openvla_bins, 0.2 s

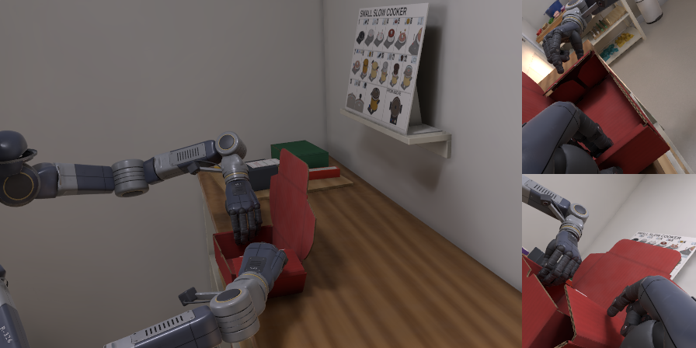R 9 197 1087, 25 38 89, 11 -92 36, 36, tips 15 12 125, 15 83 126, 6 44 74, -10 41 66, -21 39 59. L -54 157 1313, 8 97 21, -18 -20 96, 4, tips 14 -35 124, 18 -54 125, 5 -54 125, -12 -53 121, -27 -53 109. Base. Camera 1421, -6 -96 -28

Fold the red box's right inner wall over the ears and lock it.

125 122 139 96 94 124 113 128 127 128 128 128 128 128 128 128 128 128 128 128 128 128 128 128 128 128 128 128 0 129 128 128 128 127 129 128 128 128 128 128 128 128 128 128 128 128 128
